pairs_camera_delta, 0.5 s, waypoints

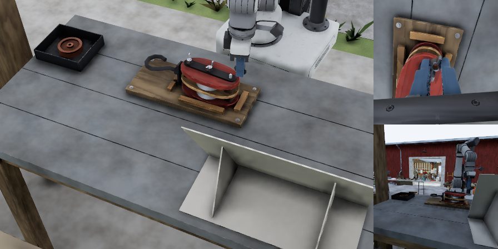R 143 -146 1427, 4 68 73, -17 72 -67, 14. Base. Camera 1932, -4 -68 -73

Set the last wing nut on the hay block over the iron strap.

position x=-11 y=-4 z=+26 rotation rx=+0.4 ry=-1.3 rz=-1.2 grip=-7 | base forward=+0 left=+0 turn_left=+0.0
